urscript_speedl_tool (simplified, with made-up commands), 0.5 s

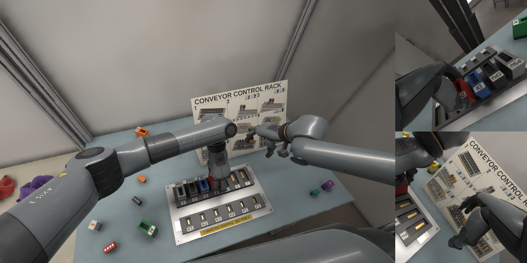R 237 579 382, 1 100 1, -59 0 81, 76, tips 17 0 123, 28 93 125, 6 93 124, -13 40 67. L 62 642 276, -2 100 1, -29 -1 96, 49, tips 17 -15 124, 27 -81 124, 6 -81 124, -14 -43 56. Base. Camera 1599, 0 79 62, 100 0 0

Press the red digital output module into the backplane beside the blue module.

right: speedl(in_tool([0.000, 0.000, 0.000, 0.00, 0.00, 0.00]), a=5)
right: rq_move(52)
right: set_thumb([0.000, 0.000, 0.000])
right: set_index([0.000, 0.000, 0.000])
right: set_middle([0.000, 0.000, 0.000])
right: set_ring([0.000, 0.000, 0.000])
left: speedl(in_tool([0.002, -0.003, 0.038, 0.01, 0.01, 0.02]), a=5)
left: rq_move(164)
left: set_thumb([0.000, 0.000, 0.000])
left: set_index([0.000, 0.000, 0.000])
left: set_middle([0.000, 0.000, 0.000])
left: set_ring([0.000, 0.000, 0.000])
set_base([0.000, 0.000, 0.000])
